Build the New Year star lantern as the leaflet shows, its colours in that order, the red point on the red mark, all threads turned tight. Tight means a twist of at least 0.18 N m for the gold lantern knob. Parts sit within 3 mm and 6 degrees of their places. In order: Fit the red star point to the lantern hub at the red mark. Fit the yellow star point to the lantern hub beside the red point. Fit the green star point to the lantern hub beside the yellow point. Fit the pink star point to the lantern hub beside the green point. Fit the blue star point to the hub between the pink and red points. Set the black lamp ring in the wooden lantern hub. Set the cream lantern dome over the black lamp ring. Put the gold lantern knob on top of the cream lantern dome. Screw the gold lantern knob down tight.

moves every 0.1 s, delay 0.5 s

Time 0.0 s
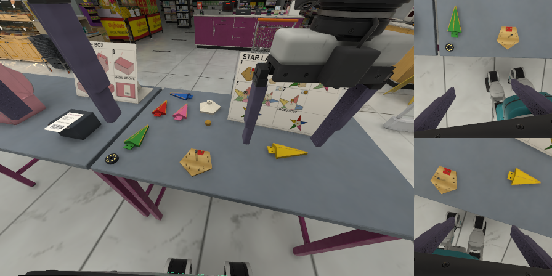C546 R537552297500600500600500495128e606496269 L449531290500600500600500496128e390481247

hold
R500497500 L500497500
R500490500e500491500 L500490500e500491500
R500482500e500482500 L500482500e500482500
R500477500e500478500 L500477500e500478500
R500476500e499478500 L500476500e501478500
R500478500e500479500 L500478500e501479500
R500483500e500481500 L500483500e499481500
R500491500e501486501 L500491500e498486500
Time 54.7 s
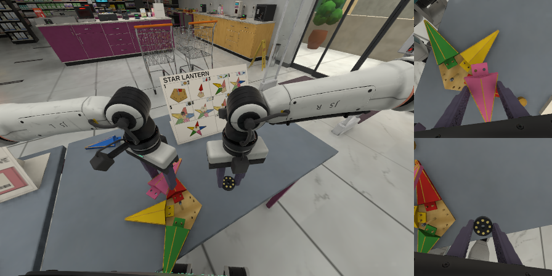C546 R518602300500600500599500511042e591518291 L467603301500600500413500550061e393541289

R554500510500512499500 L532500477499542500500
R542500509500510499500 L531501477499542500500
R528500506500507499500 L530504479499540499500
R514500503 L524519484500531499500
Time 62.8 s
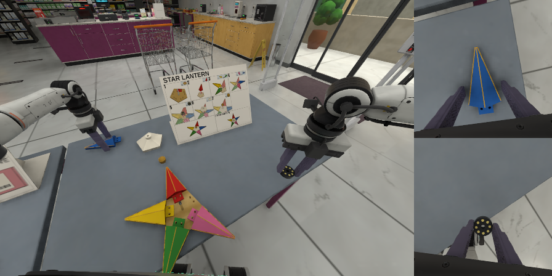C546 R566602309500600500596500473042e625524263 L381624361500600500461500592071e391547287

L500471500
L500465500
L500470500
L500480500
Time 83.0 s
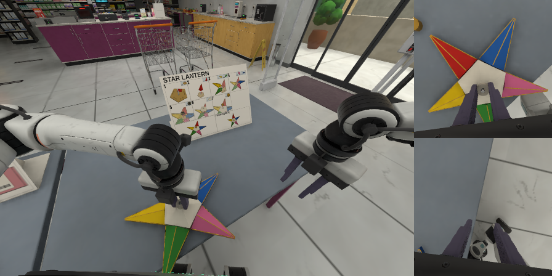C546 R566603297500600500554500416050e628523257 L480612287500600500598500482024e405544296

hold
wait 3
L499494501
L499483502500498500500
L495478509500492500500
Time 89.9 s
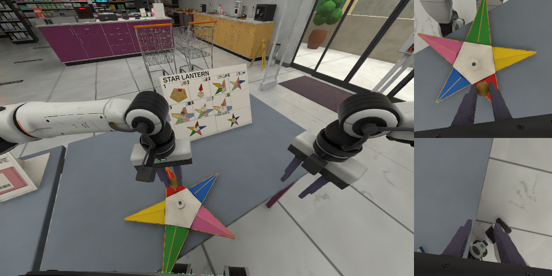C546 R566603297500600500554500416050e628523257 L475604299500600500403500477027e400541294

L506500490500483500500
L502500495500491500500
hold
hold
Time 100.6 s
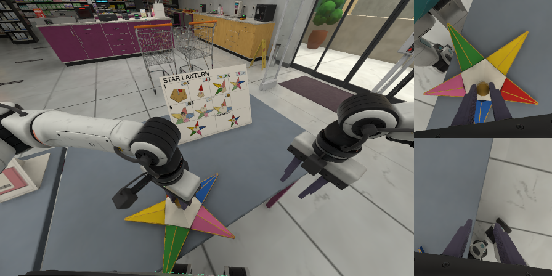C546 R566603297500600500554500416050e628523257 L480608287500600500414500551027e406543297

L500503500500556500500
L500503500500556500500e499497500
L500503500500556500500
L500503500500556500500
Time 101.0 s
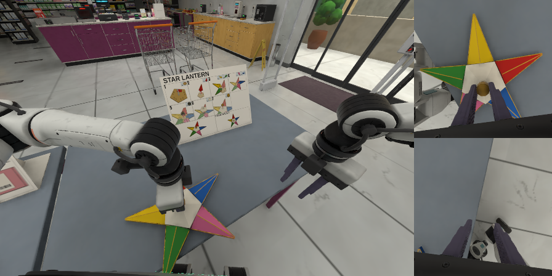C546 R566603297500600500554500416050e628523257 L480609287500600500491500600027e406542297

L500503500500556500500
L500503500500556500500
L500503500500556500500
L500503500500556500500
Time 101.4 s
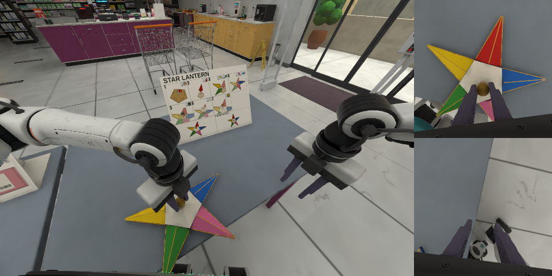C546 R566603297500600500554500416050e628523257 L480609287500600500569500572027e405541297

L500503500500556500500e502495501
L500503500500556500500
L500503500500556500500
L500503500500556500500
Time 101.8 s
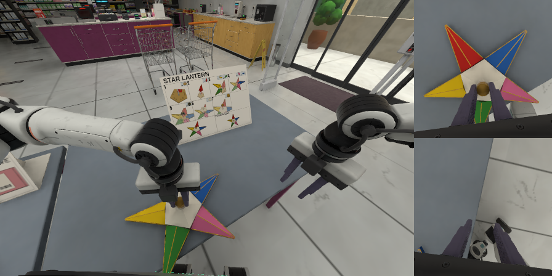C546 R566604297500600500554500416050e628523257 L480609287500600500600500496027e405541297

L500503500500552500511
L500503500500532500500
L500503500500511500500
hold
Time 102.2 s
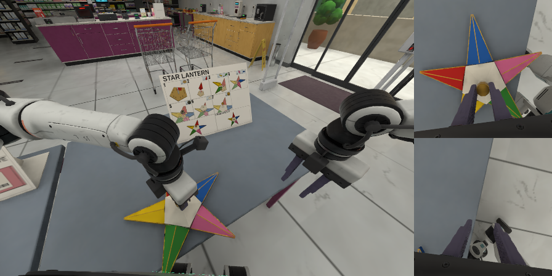C546 R566601297500600500554500416050e628522256 L480607287500600500563500422027e405537297

L500500500500497500500
L500500500500477500500e500496500
L500500500500456500500
L500500500500447500500
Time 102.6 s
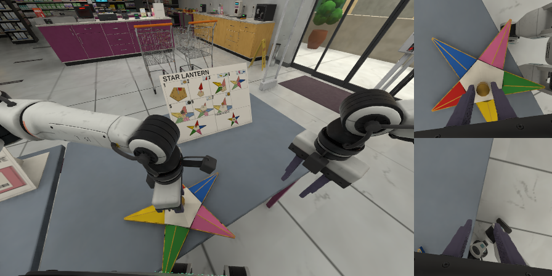C546 R566602297500600500554500416050e628522256 L480608287500600500509500400038e406537297

L500500500500445500500
L500499500500444500500
L500500500500445500500
L500500500500445500500
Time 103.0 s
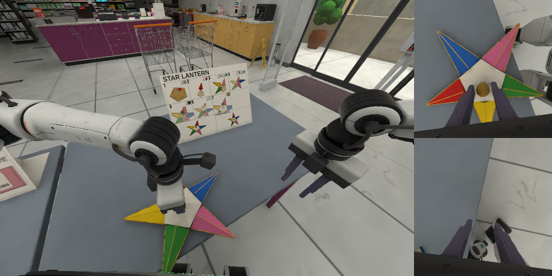C546 R566602297500600500554500416050e628522256 L480608287500600500523500403038e406537297

L500500500500445500500
L500500500500445500500
L500500500500445500500
L500500500500445500500e500498500
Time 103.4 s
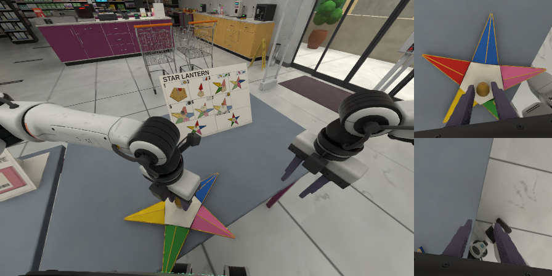C546 R566602297500600500554500416050e628522257 L480608287500600500592500461038e406538297

L500500500500445500500
L500500500500445500500
L500500500500445500500
L500499500500445500500
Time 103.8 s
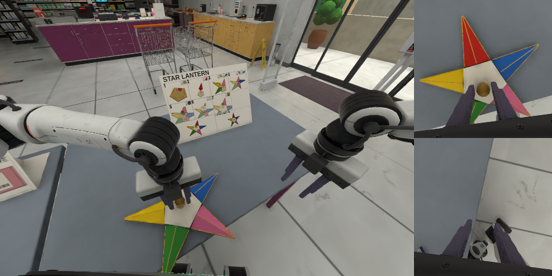C546 R566602297500600500554500416050e628522256 L480608287500600500590500543038e405540297

L500500500500445500500
L500500500500445500500
L500500500500445500500
L500500500500445500500e502498500
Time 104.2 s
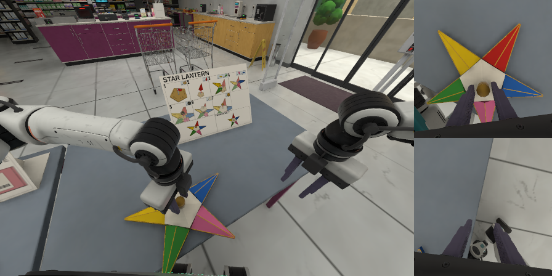C546 R566603297500600500554500416050e628522257 L480609287500600500527500596038e405540297

L500500500500445500500
L500500500500445500500
L500500500500445500500
L500499500500445501500
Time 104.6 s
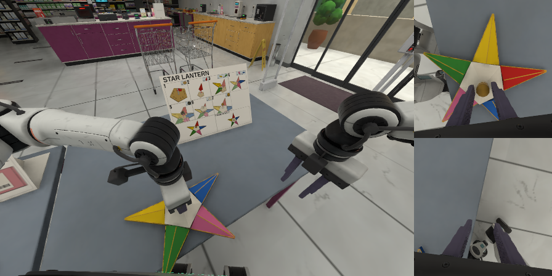C546 R566602297500600500554500416050e628522257 L480608287500600500446500584038e405542297

L500500500500445501500
L500500500500445500500
L500500500501449500481
L500500500500469500500
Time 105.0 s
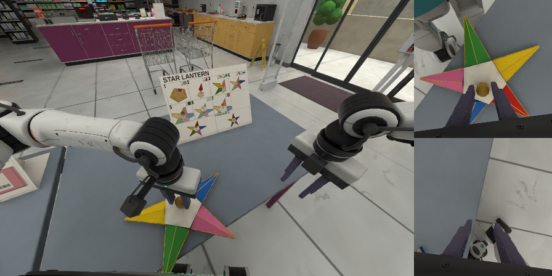C546 R566603297500600500554500416050e628522257 L480609287500600500401500515038e405543296

L500500500500490500500
L500500500
hold
hold
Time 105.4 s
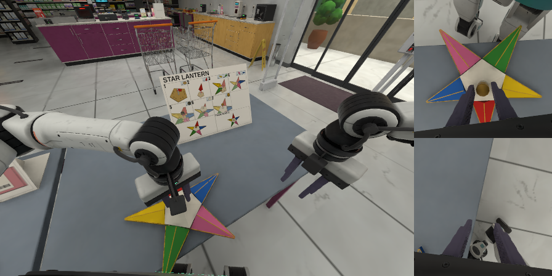C546 R566603297500600500554500416050e628522257 L480608287500600500423500437038e405545296

hold
hold
L500501500
L500503500500504500500
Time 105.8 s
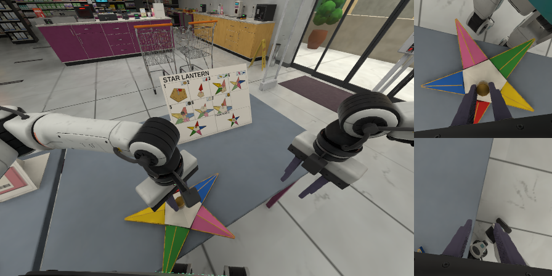C546 R566603297500600500554500416050e628522257 L480608287500600500435500424027e405545296

L500503500500523500500
L500503500500544500500e500497500
L500503500500554500500
L500503500500555500500
L500503499500555500500
L500503499500556500500e500496500
L499503500500556500500
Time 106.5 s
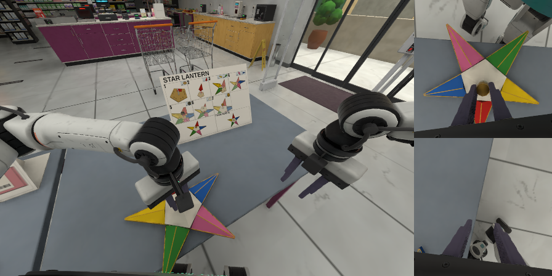C546 R566603297500600500554500416050e628523257 L480609287500600500419500442027e405545296

L499503500500556500500
L499503500500556501500
L499503500500556501500
L499503500500556500500
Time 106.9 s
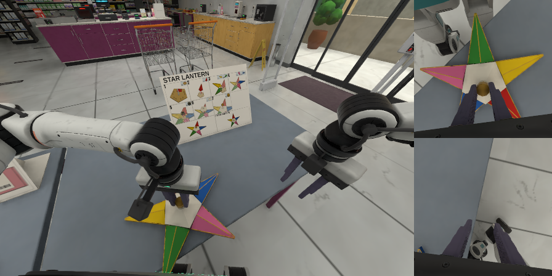C546 R566603297500600500554500416050e628523257 L480609287500600500402500521027e405544296

L499503500500555500500
L499503500500555500500
L499503500500556500500
L499503500500556500500e499496500
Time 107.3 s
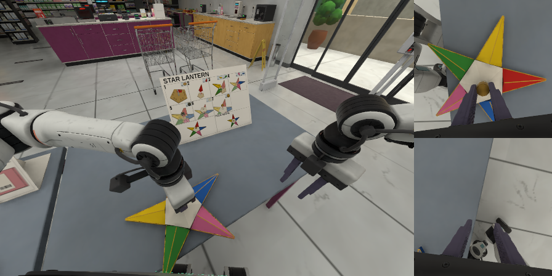C546 R566604297500600500554500416050e628523257 L480610287500600500443500582027e406543297

L499503500500556500500
L499503500500556500500
L499503500500556500500
L499503501500555500500
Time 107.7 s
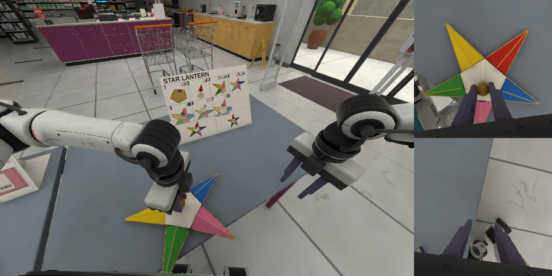C546 R566604297500600500554500416050e628523257 L480610287500600500533500594027e406542297

L499503501500555500500
L500503501500556500500
L500503501500556500500
L500503500500556500500e500495501
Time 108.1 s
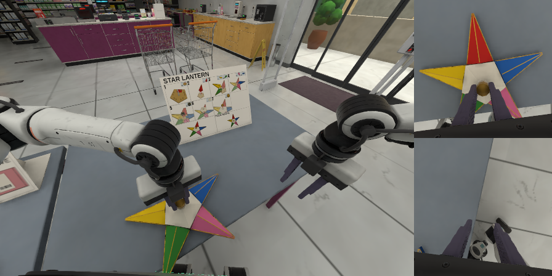C546 R566604297500600500554500416050e628523257 L480610287500600500588500547027e406541297

L500503500500556500500
L500503500500555500500
L500503500500551500511
L500503500500532500500
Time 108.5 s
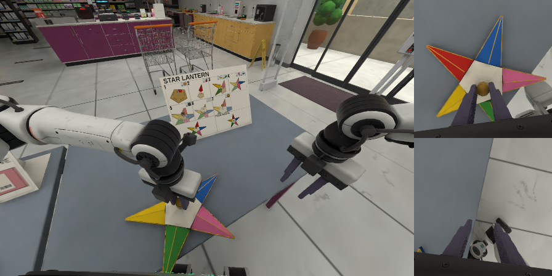C546 R566604297500600500554500416050e628523257 L480610287500600500590500456027e406540297

L500503500500512500500
hold
L500500500500496500500
L500500500500477500500
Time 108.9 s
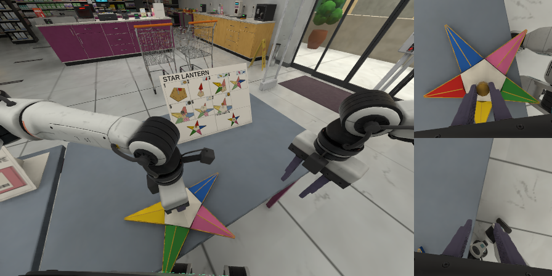C546 R566602297500600500554500416050e628522256 L480608287500600500537500407027e406537297

L500500500500456500500
L500500500500447500500e500498500
L500500501500445500500
L501500501500445500500
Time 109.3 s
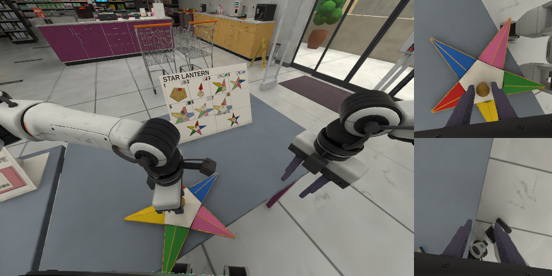C546 R566602297500600500554500416050e628522256 L480609287500600500509500400038e406537297

L500500500500445500500
L500499500500445500500
L500500500500445500500
L500500500500445500500
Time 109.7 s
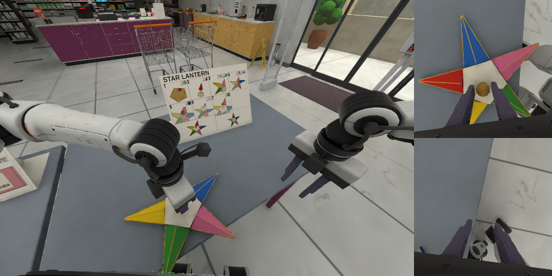C546 R566602297500600500554500416050e628523256 L480609287500600500568500427038e406538297

L500500499500445500500
L500500499500445500500e500500500
L500500500500445500500
L500500501500445500500
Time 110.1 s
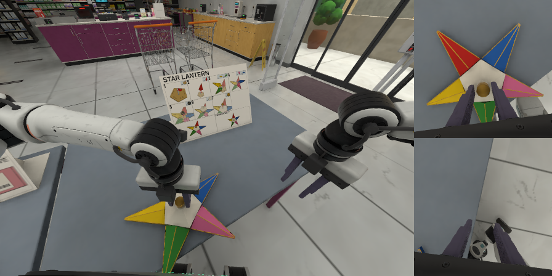C546 R566602297500600500554500416050e628522257 L480609287500600500600500503038e406539297

L500500500500445500500
L500500500500445500500
L500500500500445500500e501499500
L500499500500445500500
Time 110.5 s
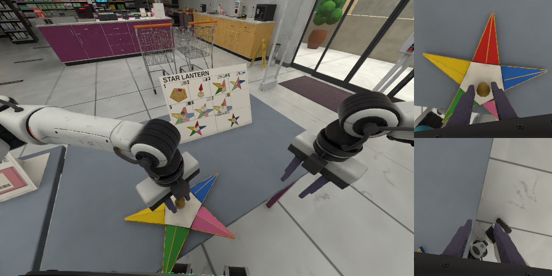C546 R566603297500600500554500416050e628523257 L480609287500600500564500577038e406540297

L500499500500445500500
L500500500500445500500
L500500500500445500500
L500500500501445500500
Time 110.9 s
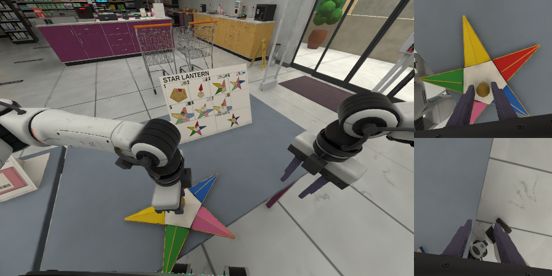C546 R566603297500600500554500416050e628522257 L480609287500600500485500599038e406542297

L500500500501445501500
L500500500500445500500
L500500500500445500500e500500500
L500500500500445500500
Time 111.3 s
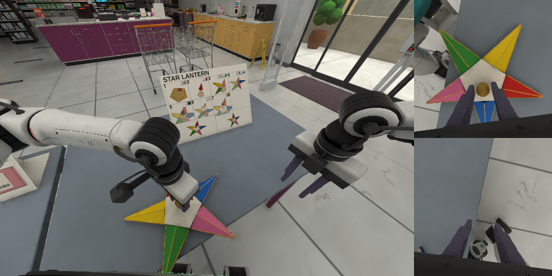C546 R566602297500600500554500416050e628522257 L480609287500600500416500554038e405542297

L500500500500449500481
L500500500500469500500
L500500500500489500500
hold
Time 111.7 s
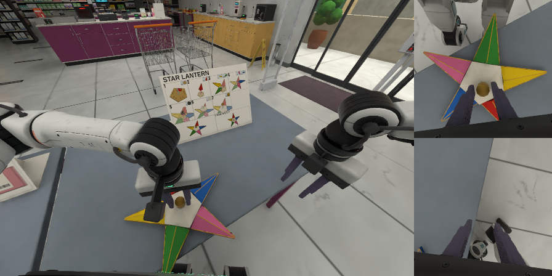C546 R566602297500600500554500416050e628522257 L480609287500600500404500473038e405544296

hold
hold
hold
hold
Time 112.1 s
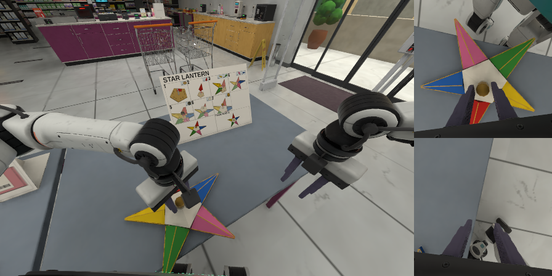C546 R566603297500600500554500416050e628522257 L480609287500600500434500424038e405544296

L500501500
L500503500500504500500
L500503500500524500500
L500503500500545500500
L500503500499554500500
L500503500500555500500
L500503500500555500500e500496500
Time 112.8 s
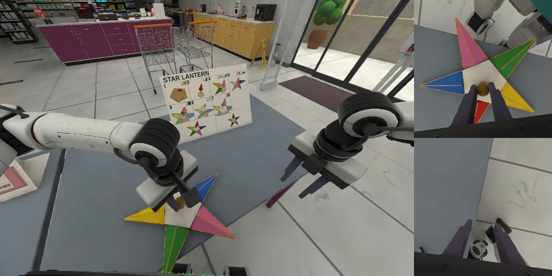C546 R566603297500600500554500416050e628522257 L480609287500600500435500424027e405544296

L500503500500556500500
L500503500500556500500
L500503500500556500500
L499503500500556500500
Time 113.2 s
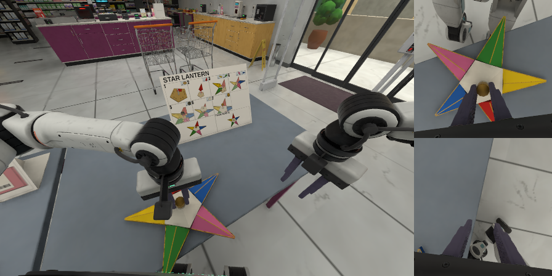C546 R566603297500600500554500416050e628523257 L480609287500600500402500479027e406544297

L499503500500556500500
L499503500500556500500
L499503500500556500500e501496500
L499503500500556500500
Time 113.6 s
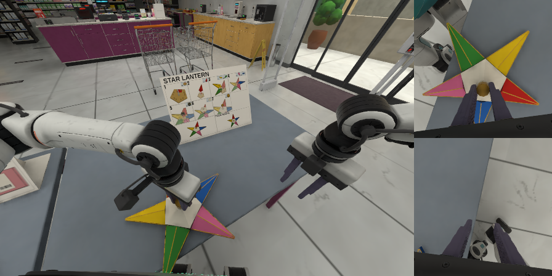C546 R566604297500600500554500416050e628523257 L480610287500600500420500559027e406543297

L499503500500556500500
L499503500500555500500
L499503500500555500500
L499503500500556500500
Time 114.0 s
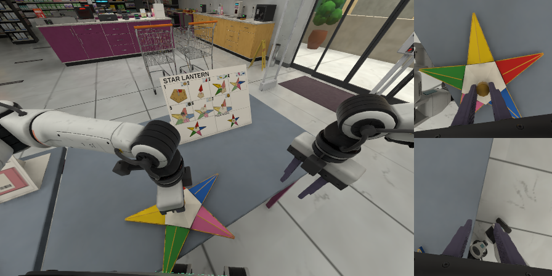C546 R566604297500600500554500416050e628523257 L480610287500600500481500598027e405543297

L499503501500556500500
L500503501500556500500e502495501
L500503501500556500500
L500503501500556500500
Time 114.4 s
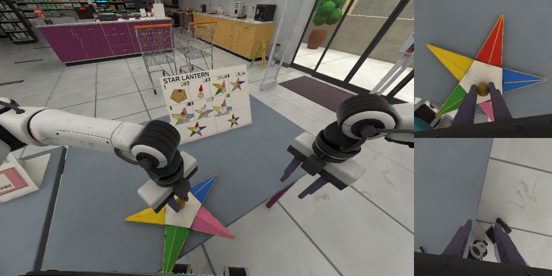C546 R566604297500600500554500416050e628523257 L480610287500600500569500573027e405541297

L500503501500556500500
L500503500500556500500
L500503500500555500500e500496500
L500503500500555500500
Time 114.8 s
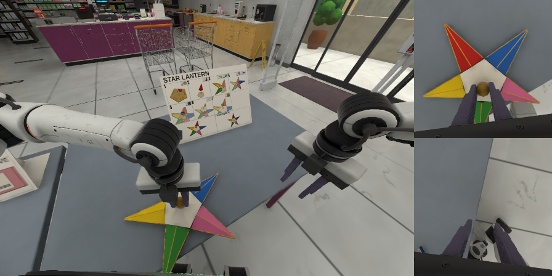C546 R566602297500600500554500416050e628522257 L480609287500600500600500496027e406538297

L500503500500552500511
L500503500500533500500
hold
L500503500500502500500
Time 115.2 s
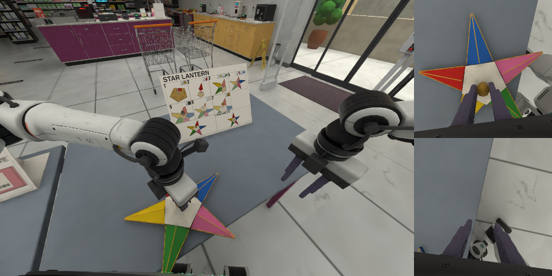C546 R566602297500600500554500416050e628522257 L480609287500600500563500423027e406538297

hold
hold
L500500500500496500500
L500500500500477500500
